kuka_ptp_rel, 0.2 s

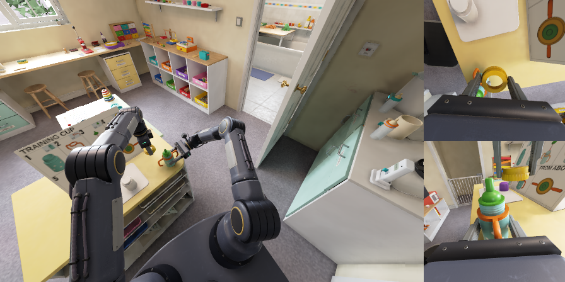R joints 21 75 11 62 43 75 47, 567 -74 46, -7 98 -21, 100 7 0, 58. L joints -31 68 -25 46 5 74 107, 617 -5 134, 0 0 -100, 100 -3 0, 59. Torso joints 499. Base. Camera 41 -43 730, 56 -35 -75, -53 -85 0

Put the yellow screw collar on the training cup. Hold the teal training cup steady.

R: GRIP(48.5)
L: PTP_REL {A1 -4.58, A2 -1.07, A3 -1.36, A4 2.13, A5 1.43, A6 0.36, A7 10.51}
L: GRIP(55.4)
